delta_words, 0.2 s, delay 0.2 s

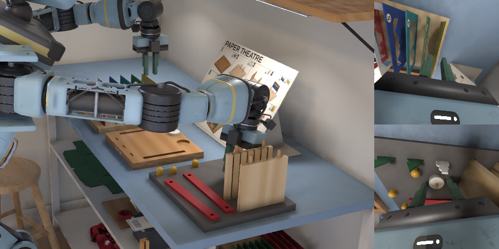R 149 708 1482, -15 98 -15, 72 1 -70, 50. L -106 603 2032, 1 100 0, 90 -1 44, 22. Base. Camera 1535, 1 36 93, 100 -3 0

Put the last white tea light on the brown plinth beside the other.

R down 7 tipaway 0 L right 0 B500500500
